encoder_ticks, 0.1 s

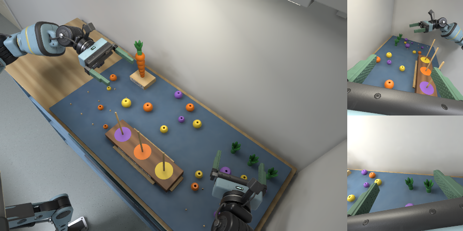R joints 95 41 -46 78 -88 42 -28, 741 -220 165, 69 66 -31, 69 -72 0, 110. L joints 86 68 -45 111 -56 37 -40, 555 218 207, 47 -86 -22, -88 -48 -1, 110. Torso joints 361. Base. Camera 449 -342 774, 27 47 -84, 88 -47 3
3126,2515,1524,2930,1051,2531,1731,110,3032,2819,1537,3312,1408,2474,1588,110,361,0,0,2048

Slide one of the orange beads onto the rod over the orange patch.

3140,2518,1535,2944,1040,2538,1745,110,3028,2816,1571,3319,1391,2487,1608,110,338,0,0,2048
